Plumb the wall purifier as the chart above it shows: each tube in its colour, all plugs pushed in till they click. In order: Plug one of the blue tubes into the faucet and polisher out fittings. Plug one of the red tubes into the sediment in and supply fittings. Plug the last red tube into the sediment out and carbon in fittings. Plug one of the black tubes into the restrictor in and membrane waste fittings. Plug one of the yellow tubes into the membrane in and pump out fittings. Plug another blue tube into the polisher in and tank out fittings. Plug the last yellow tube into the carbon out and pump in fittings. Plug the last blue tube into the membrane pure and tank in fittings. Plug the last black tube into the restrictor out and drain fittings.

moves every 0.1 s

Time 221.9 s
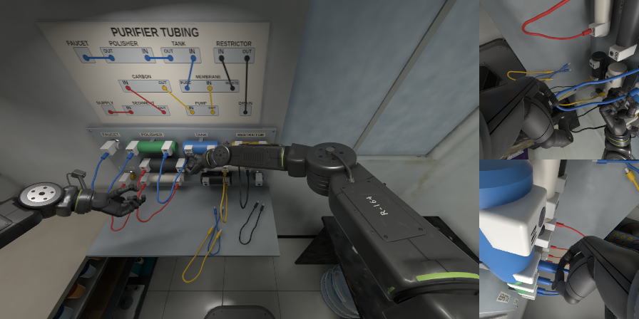C543 R448606364410489542479596481000t513535589i515548591m506538553r492537547l481535543e552565312 L427604322592492539491400500014t514480590i514441591m505464562r492466555l482467550e374568233 E500544

R513502490t502492500i500503499m500498507r500496505l501498504
R524503480t501487502i499511501m500499506r500498505l501498507
R534501464500499501500t501485503i498513501r500499505
R539495451500498503500t500491502m500500504
R544485451500497505500t500497500i499503500r500500502
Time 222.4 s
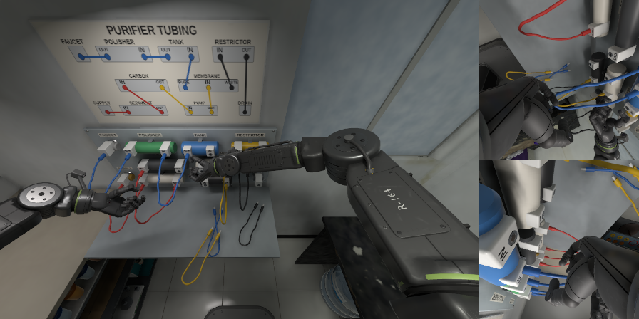C543 R457606353410487543478596481015t514520591i514559592m506536560r492534553l482533549e561555310 L427604321592492538491400500014t514480590i514441591m505464562r492466555l482467550e374568229 E500544

R550477458499497508500r500500502
R556472467499496509500i500499500
R561472472499496509500t500501500
R566474476500497507500e578519466
R568478479500498505500e573520459
